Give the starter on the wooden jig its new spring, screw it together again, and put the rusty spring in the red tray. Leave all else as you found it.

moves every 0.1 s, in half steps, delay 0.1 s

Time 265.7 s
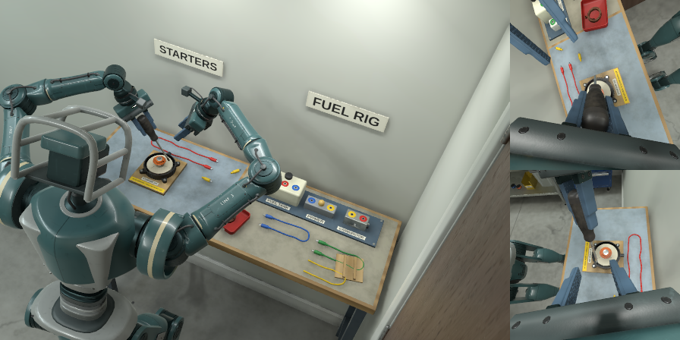C548 R459786545438578510514499599049e529754475 L438794550549587493419543461029e340766540

R430456480503500507500 L485504476545574451500
R427468483 L485502476538554461500
R430484487501500503500 L486502481525534473500
R448506495 L492502490512516489500
R467518499 L498502496
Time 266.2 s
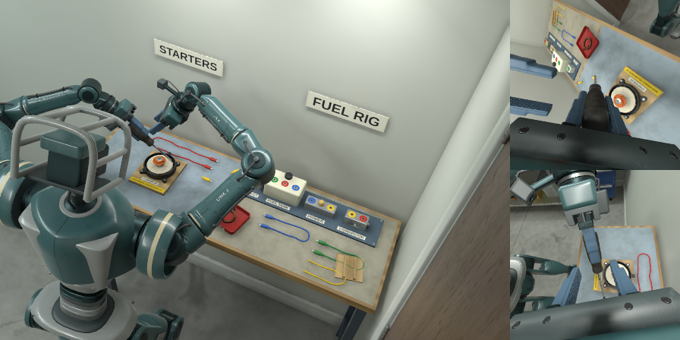C548 R441780542436576511515498599049e524750478 L435795545570571489430571511029e326778536

R486516503 L500500500500500500500
L500500500
hold
hold
R490514501500498500500
R476528503
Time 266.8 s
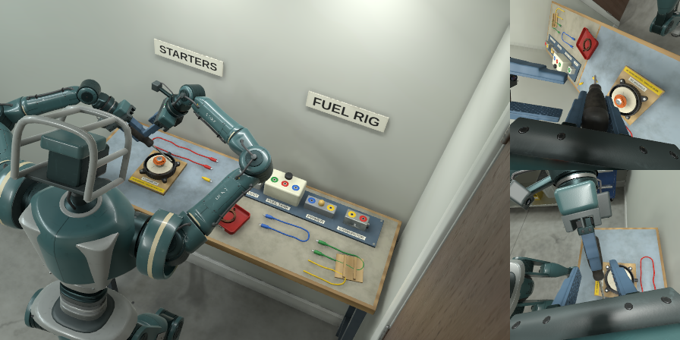C548 R439782542435575511515499599049e523750480 L435795545570571489430570511029e326778536

R466538504
R463540504501500503500
R469538503
R476530503500500500500
R484516502
